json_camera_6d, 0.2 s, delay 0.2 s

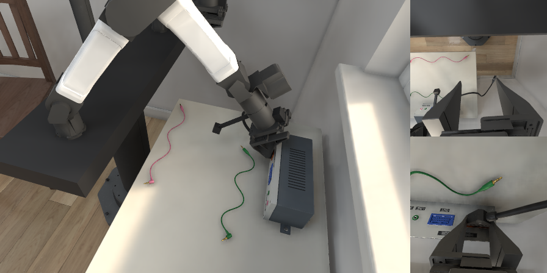R 174 34 722, 58 67 46, 28 -70 65, 46. L -41 -304 751, -6 68 73, 18 -71 68, 75. Camera 1343, 5 -67 -74
{"right": {"position": [0.174, 0.034, 0.722], "rotation": [-0.761, 0.249, 0.599, 0.283, -0.704, 0.652], "gripper": 0.046}, "left": {"position": [-0.041, -0.304, 0.751], "rotation": [-0.982, -0.174, 0.077, 0.180, -0.715, 0.676], "gripper": 0.075}}

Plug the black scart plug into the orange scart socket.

{"right": {"position": [0.174, 0.035, 0.721], "rotation": [-0.764, 0.249, 0.595, 0.276, -0.707, 0.651], "gripper": 0.068}, "left": {"position": [-0.041, -0.304, 0.751], "rotation": [-0.982, -0.174, 0.077, 0.180, -0.715, 0.676], "gripper": 0.075}}
